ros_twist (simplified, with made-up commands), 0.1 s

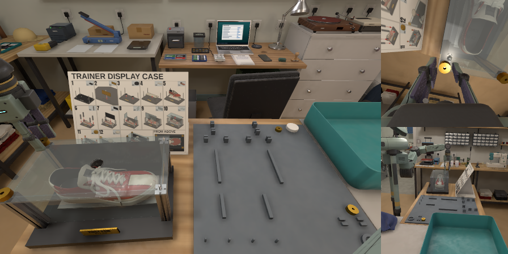R 718 148 192, 0 -1 -100, -97 23 0, 35. Base. Head -29 41. Camera 230 -40 533, 66 -36 -66, -48 -88 0

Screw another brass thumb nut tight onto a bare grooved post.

twist: {linear: {x: -0.005, y: 0.001, z: -0.002}, angular: {x: -0.05, y: 0.03, z: 2.05}}
gripper: {position: 0.035}
cmd_vel: {linear: {x: 0.000, y: 0.000}, angular: {z: 0.00}}
head: {pan: 0.00, tilt: 0.00}
